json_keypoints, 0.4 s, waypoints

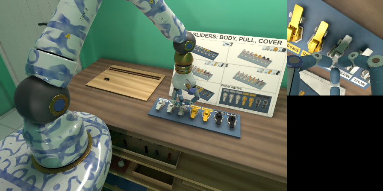R 444 -254 40, 1 -8 -100, 0 100 -8, 13, tips 0 -14 133, 12 7 133, -13 8 133. Base. Camera -166 -344 496, 76 33 -57, 39 -92 -2
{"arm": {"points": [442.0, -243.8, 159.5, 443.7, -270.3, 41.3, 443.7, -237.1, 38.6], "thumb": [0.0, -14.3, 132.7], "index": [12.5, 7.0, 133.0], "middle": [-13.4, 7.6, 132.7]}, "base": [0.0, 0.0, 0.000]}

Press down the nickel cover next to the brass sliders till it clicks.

{"arm": {"points": [441.8, -260.7, 155.6, 442.1, -271.1, 35.6, 442.1, -251.1, 35.5], "thumb": [0.0, -6.2, 132.7], "index": [4.7, 2.5, 133.0], "middle": [-7.0, 3.4, 132.7]}, "base": [0.1, -0.6, 0.000]}
